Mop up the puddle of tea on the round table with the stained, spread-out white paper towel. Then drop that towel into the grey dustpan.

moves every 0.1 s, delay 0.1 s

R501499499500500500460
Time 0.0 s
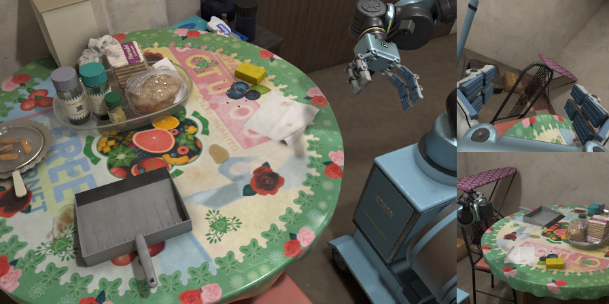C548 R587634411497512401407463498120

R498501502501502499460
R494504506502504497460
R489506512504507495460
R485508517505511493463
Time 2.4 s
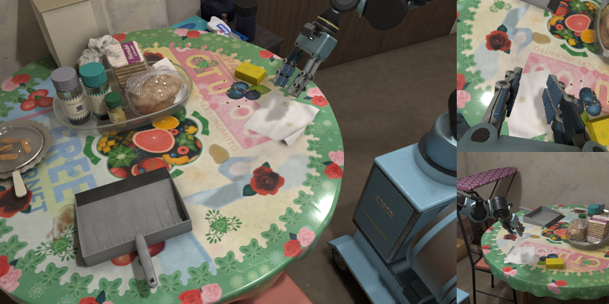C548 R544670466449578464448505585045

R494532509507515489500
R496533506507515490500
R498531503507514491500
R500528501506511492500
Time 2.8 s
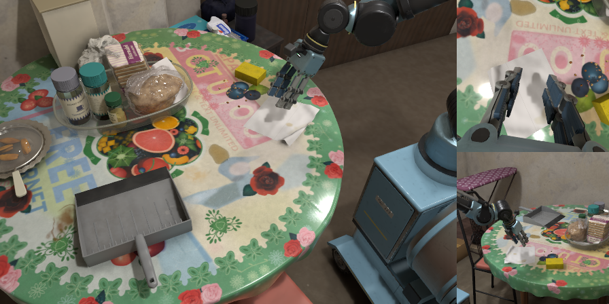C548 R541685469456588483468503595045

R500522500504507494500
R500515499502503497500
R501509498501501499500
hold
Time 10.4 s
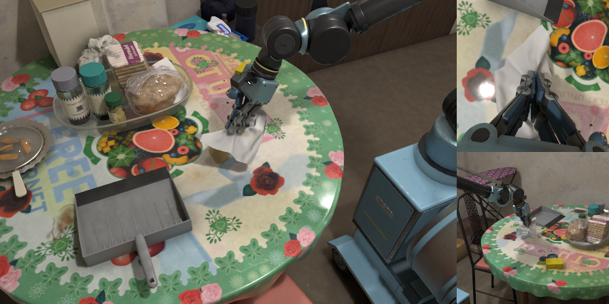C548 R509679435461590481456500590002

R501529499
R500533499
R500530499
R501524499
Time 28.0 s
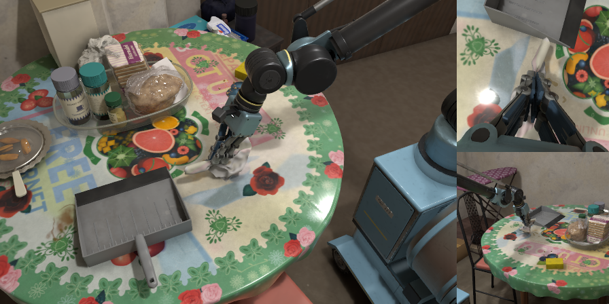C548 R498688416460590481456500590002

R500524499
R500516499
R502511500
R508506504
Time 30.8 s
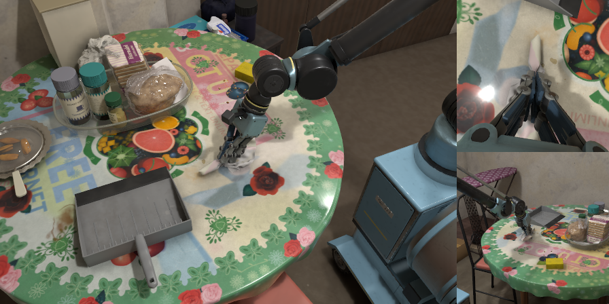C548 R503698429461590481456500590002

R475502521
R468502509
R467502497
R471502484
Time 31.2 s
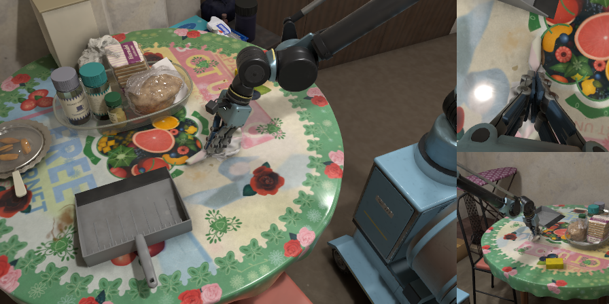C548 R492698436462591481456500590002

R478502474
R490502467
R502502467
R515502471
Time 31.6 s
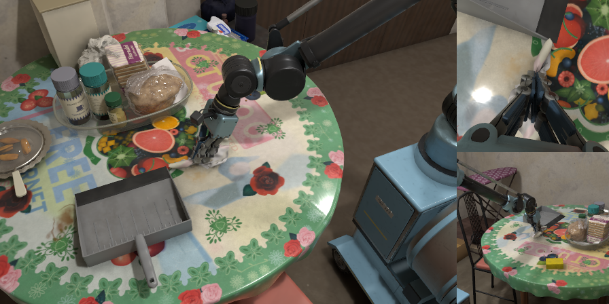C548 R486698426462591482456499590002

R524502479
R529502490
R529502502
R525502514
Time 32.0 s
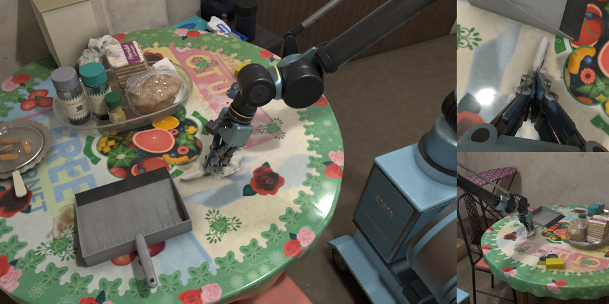C548 R497698420461590482456499590002

R518502522
R506502526
R496502527
R485502523
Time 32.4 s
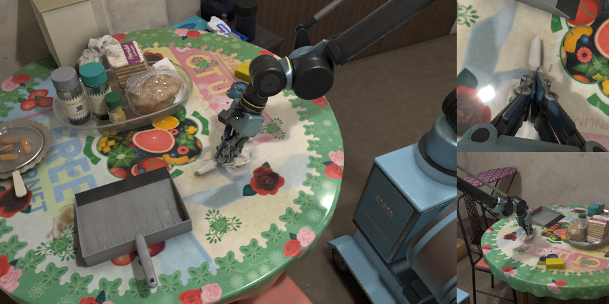C548 R501698429461590481456500590002

R477502515
R473502504
R474500495
R481490492
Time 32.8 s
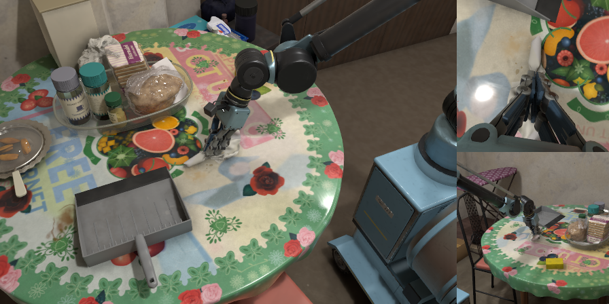C548 R492698434462591481456500590002

R489477493
R494465493
R492460491
R488457486
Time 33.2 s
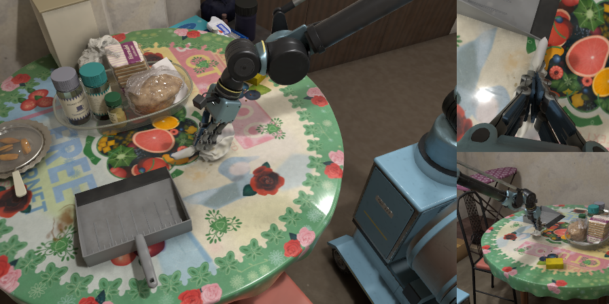C548 R487688431462591481456500590002

R484457481
R479461473
R476468468
R476477467
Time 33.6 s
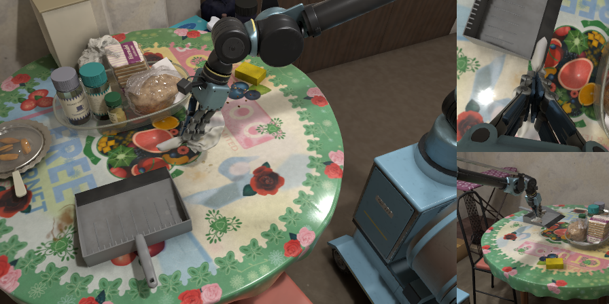C548 R478669420462591482456500590002

R477484469
R482489475
R487493482
R494496490
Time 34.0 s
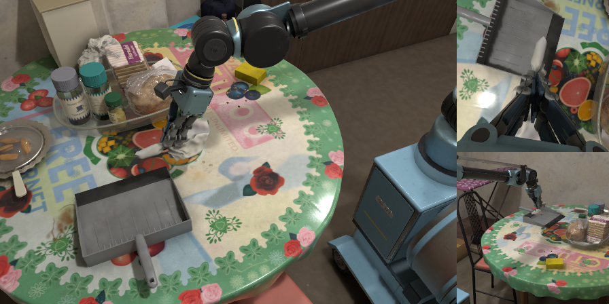C548 R470664410462591482456500590002

hold
hold
hold
hold
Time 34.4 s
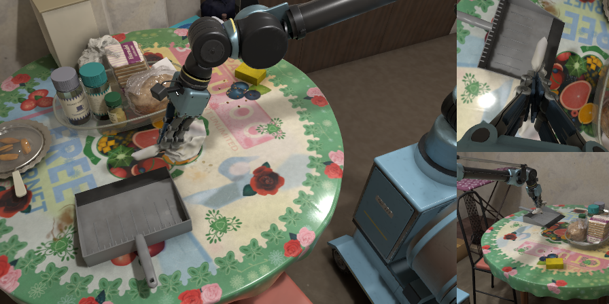C548 R470664409461590481456500590002

hold
R500499499
hold
hold
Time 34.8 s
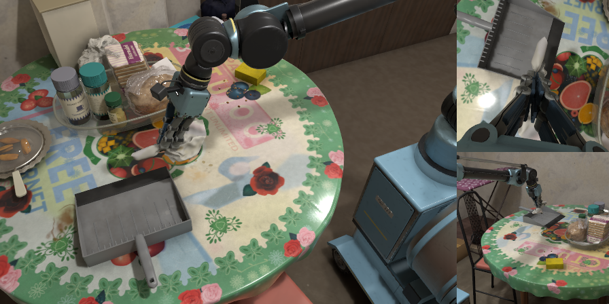C548 R469664409461590481456500590002

hold
R509503504
R519507509
R528516515
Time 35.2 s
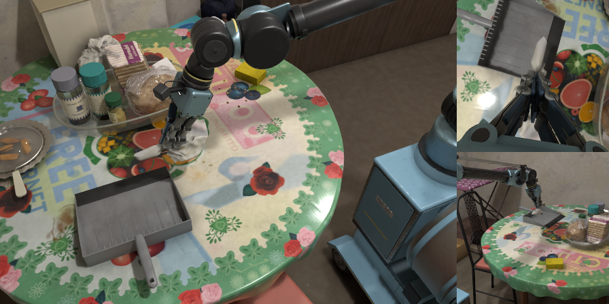C548 R472665411461590481456500590002

R532527517
R528538515
R520544510
R511543505
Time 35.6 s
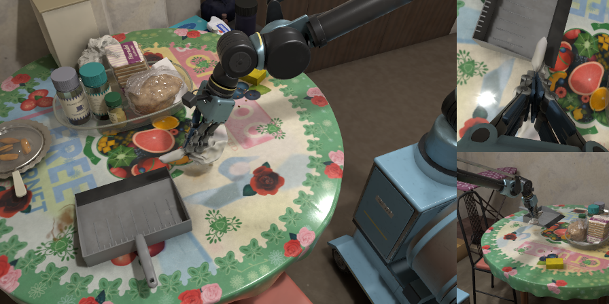C548 R484678417460590481456500590002

R505538501
R502532500
R501525499
R500517499
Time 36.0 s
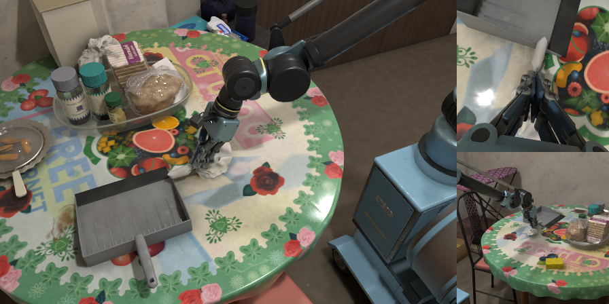C548 R486695418461590481456500590002

R499511499
R494505498
R487502498
R480502503
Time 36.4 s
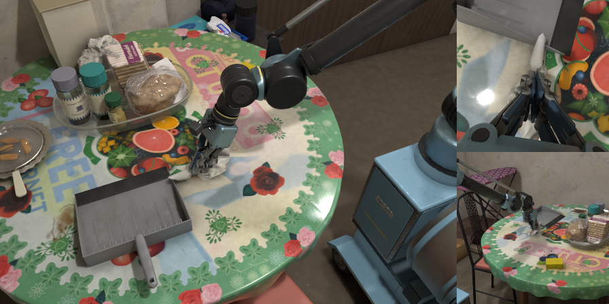C548 R484698418462590481456500590002

R478502509
R483502517
R489502522
R499502524
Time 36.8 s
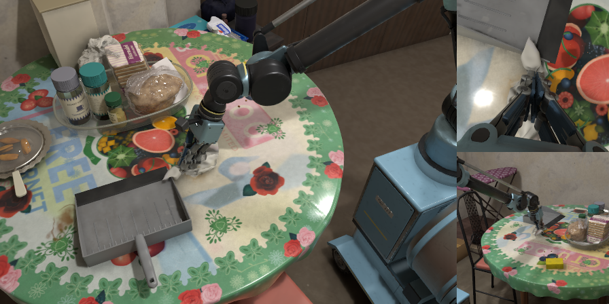C548 R476698423462590481456500590002

R508502524
R517502519
R523502511
R525502500
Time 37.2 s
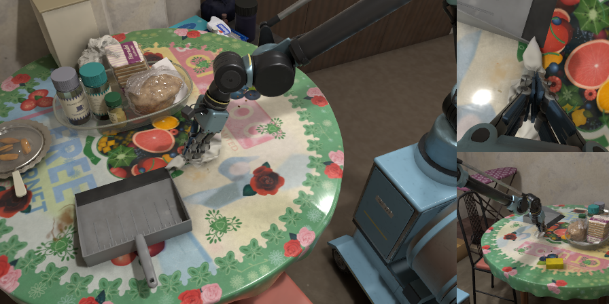C548 R481698432461590481456500590002

R524502491
R518502482
R512502477
R502501474
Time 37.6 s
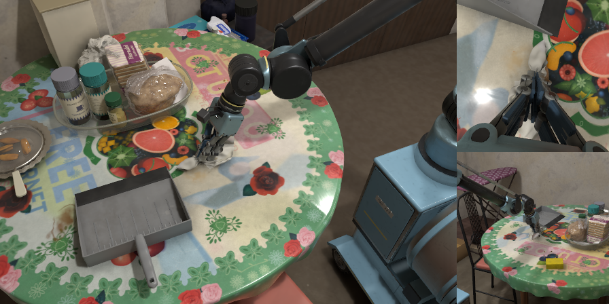C548 R489698426461590482456499590002

R493501474
R484502480
R478502488
R475501497
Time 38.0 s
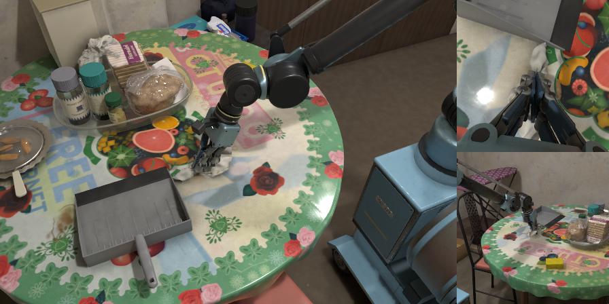C548 R485698419462591482456500590002

R476502506
R482502515
R488502522
R497502524
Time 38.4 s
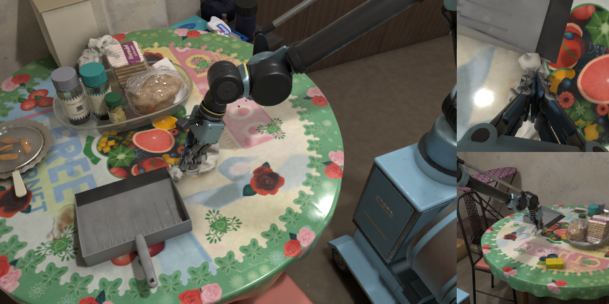C548 R476698424462590481456501590002

R506502523
R516502519
R522502512
R525502502
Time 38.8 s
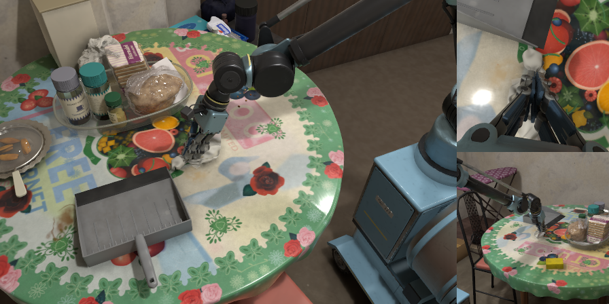C548 R481698432461590481456500590002

R524502493
R519502483
R513501477
R503501474
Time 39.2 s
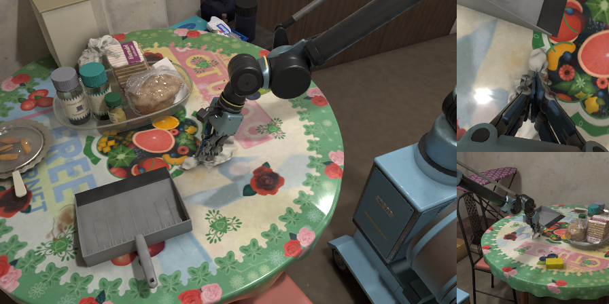C548 R489698428461590482456499590002

R495500476
R493491482
R495480490
R496470494
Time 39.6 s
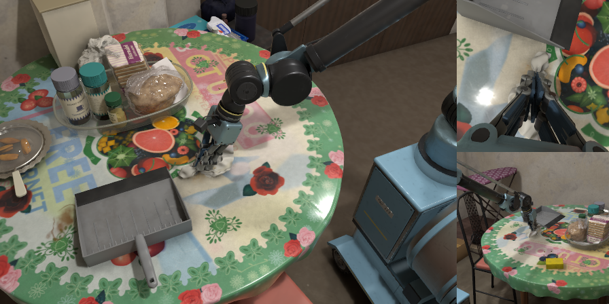C548 R487696420462590482456500590002

R494465493
R491462491
R487461490
R482462488
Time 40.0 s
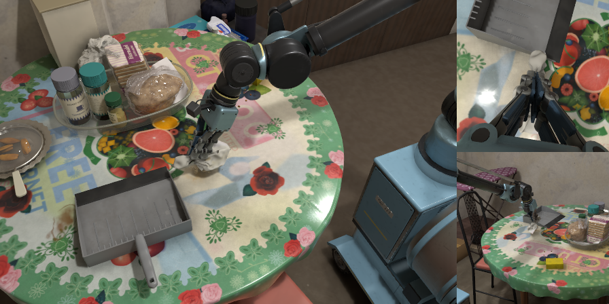C548 R483679416462591481456500590002

R478465487
R476471486
R476478487
R480485490
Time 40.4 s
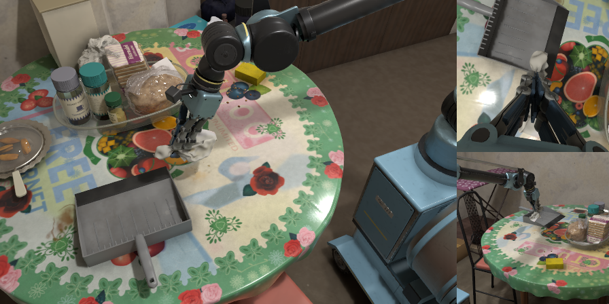C548 R474666411462591481456500590002

R485491492
R492495495
hold
hold
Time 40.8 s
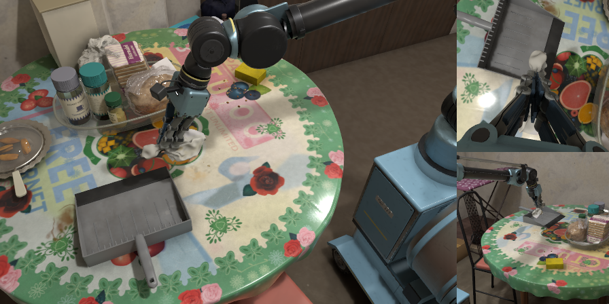C548 R469664409462590481456500590002

hold
hold
hold
hold
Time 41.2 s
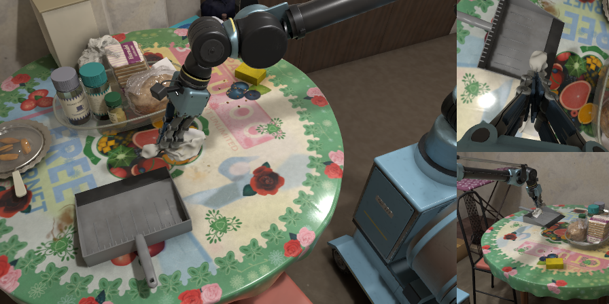C548 R469664409461590481456500590002

hold
hold
hold
hold
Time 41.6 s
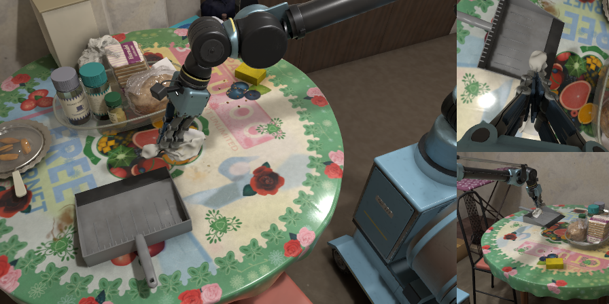C548 R469664409461590481456500590002

hold
hold
R493498492500499501500
R485498484500497501500
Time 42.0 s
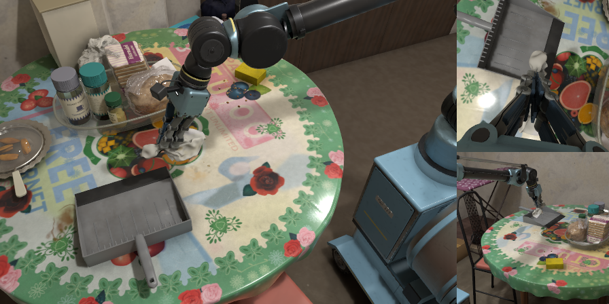C548 R468663408461590481456500590002

R477498476500496501500
R471498470499496501500
R467501466499495501500
R466508464499494502500
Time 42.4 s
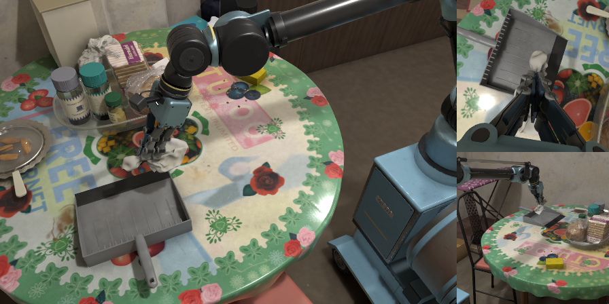C548 R458663398462590479451500587002

R469520467499494502500
R474531473499495502500
R483537483499495502500
R492537491499495501500
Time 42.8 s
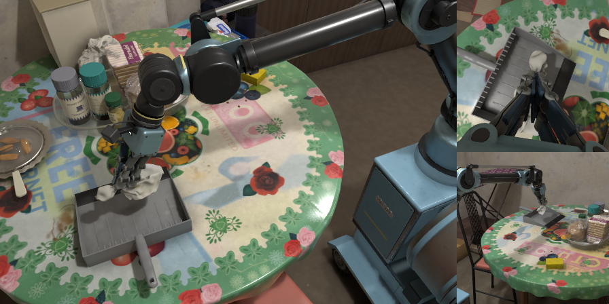C548 R446673385462589474444500583002

R497529496499496501500
R500520498
R501510499
hold
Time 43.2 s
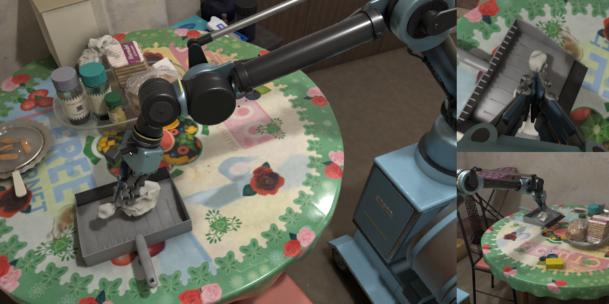C548 R444685384461588472441500581002

hold
hold
R500500499
hold
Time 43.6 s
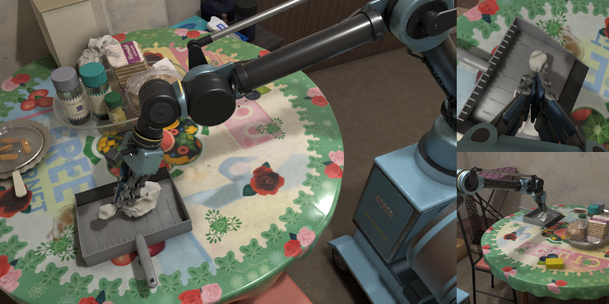C548 R444685384462588472441500581002

hold
hold
hold
R501498499500499500540
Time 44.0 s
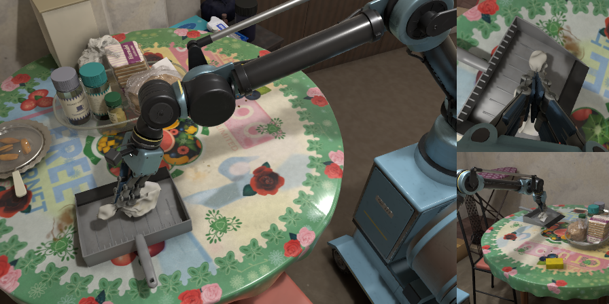C548 R444685384462588472441500581002

R500497499500499500540
R500495499500500500540
R500494499500500500540
R501488499500500500540
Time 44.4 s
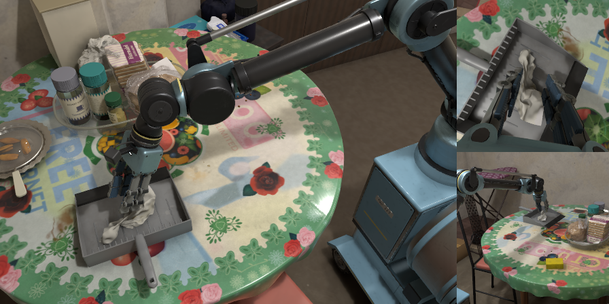C548 R444683384462588472440500580050

R502481500500500500540
R505471500500500500540
R509462502500500500523
R516455504
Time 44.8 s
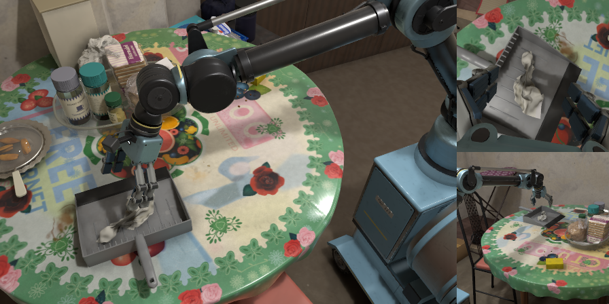C548 R445674384462588471440500580118

R523453505
R527458506
R527466506
R522476505
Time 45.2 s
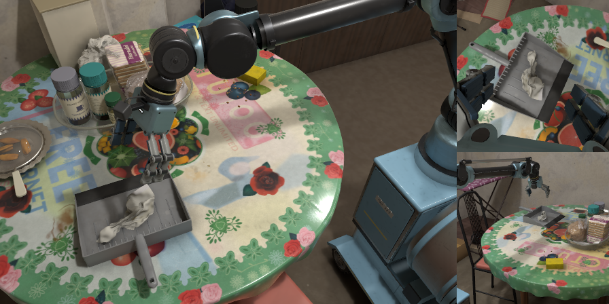C548 R455655387462588471440500580120

R516485504
R508493502
R503497500
hold
